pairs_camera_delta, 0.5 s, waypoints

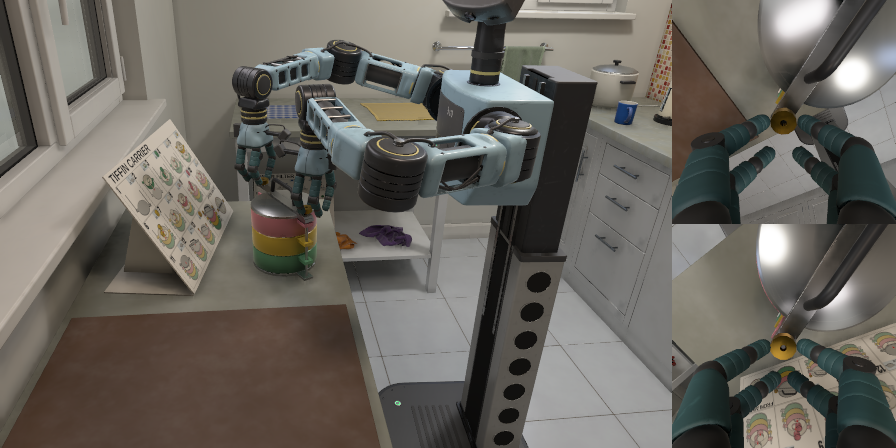R -189 -113 1261, -2 90 44, -39 39 -83, 24, tips 18 -20 130, 19 20 130, -19 11 128, -19 -11 128. L -45 -36 1110, -3 90 44, 40 -39 83, 26, tips 19 21 131, 19 -21 131, -19 -17 129, -19 17 130. Base. Camera 636, 2 -90 -44

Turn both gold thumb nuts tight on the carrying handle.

R: position x=-2 y=+4 z=-8 rotation rx=+0.7 ry=-28.4 rz=-14.1 grip=-2 thumb thumb_x=+0 thumb_y=+2 thumb_z=+0 index index_x=+0 index_y=+0 index_z=+0 middle middle_x=+0 middle_y=+6 middle_z=+1 ring ring_x=+0 ring_y=-6 ring_z=+1 | L: position x=+1 y=-4 z=+9 rotation rx=+1.1 ry=-29.0 rz=-14.0 grip=+1 thumb thumb_x=+0 thumb_y=+1 thumb_z=+0 index index_x=+0 index_y=+0 index_z=+1 middle middle_x=+0 middle_y=-3 middle_z=+1 ring ring_x=+0 ring_y=+3 ring_z=+1 | base forward=+0 left=+0 turn_left=+0.0
